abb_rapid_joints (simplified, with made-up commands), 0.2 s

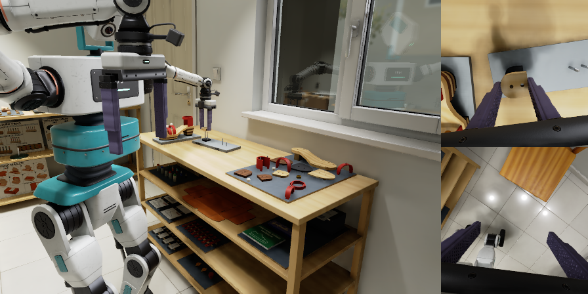R joints 128 48 -110 93 -65 98 -138, 459 -277 319, 0 0 -100, 0 -100 0, 128. L joints 73 120 -97 66 -73 73 14, 59 774 96, 0 0 -100, 95 -32 0, 49. Torso joints 372. Base. Camera 849 -738 472, -40 87 -28, 91 42 1
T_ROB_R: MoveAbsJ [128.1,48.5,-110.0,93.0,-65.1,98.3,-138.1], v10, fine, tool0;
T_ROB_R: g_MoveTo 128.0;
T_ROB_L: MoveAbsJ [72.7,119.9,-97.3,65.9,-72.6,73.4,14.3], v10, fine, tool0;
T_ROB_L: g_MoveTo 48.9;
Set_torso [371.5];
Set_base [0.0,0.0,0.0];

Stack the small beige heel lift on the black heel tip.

T_ROB_R: MoveAbsJ [128.1,48.4,-109.9,92.9,-65.0,98.4,-138.1], v10, fine, tool0;
T_ROB_L: MoveAbsJ [74.3,119.1,-100.3,65.4,-72.4,71.6,14.1], v80, fine, tool0;
T_ROB_L: g_MoveTo 38.9;
